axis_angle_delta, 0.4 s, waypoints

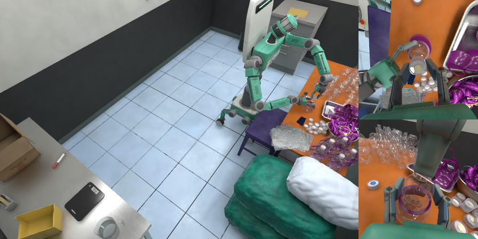R 594 -39 106, 72 66 -21, 68 -73 1, 62. L 591 -43 170, 0 0 -100, 87 49 0, 36. Base. Camera 557 -1929 1602, -42 49 -77, 78 63 -2

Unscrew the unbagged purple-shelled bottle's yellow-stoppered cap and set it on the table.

right position: 0.1 -0.1 -0.1; rotation: 0.81 0.59 -0.09 0.2; gripper: 5.3
left position: -1.0 3.5 2.7; rotation: 0.09 0.02 -1.00 1.6; gripper: 2.6
base: 0.0 0.0 0.0
